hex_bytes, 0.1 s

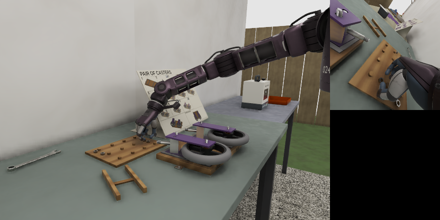R -63 289 814, 0 100 -1, -69 0 -72, 12, tips 14 22 90, 14 57 91, 5 36 63, -8 34 56, -18 33 51. Base. Camera 307, 0 21 98, 100 -1 0

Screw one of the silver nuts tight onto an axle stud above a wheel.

8017FF829800800800D81800800800800800800800800800800800800800800800800800800
